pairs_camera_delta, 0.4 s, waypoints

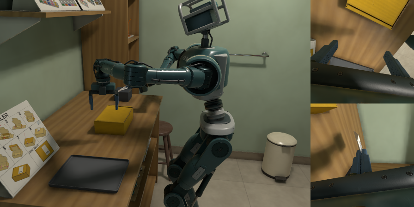R -175 -105 1719, -94 24 22, -30 -91 -29, 0. L -251 18 1324, -2 94 34, 100 0 6, 110. Base. Camera 649, 2 -94 -34

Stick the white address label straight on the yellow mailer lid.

R: position x=-6 y=+56 z=-151 rotation rx=+0.1 ry=-0.1 rz=+0.4 grip=+1 | L: position x=+0 y=+0 z=+0 rotation rx=+0.1 ry=+0.0 rz=+0.0 | base forward=+0 left=+0 turn_left=+0.0
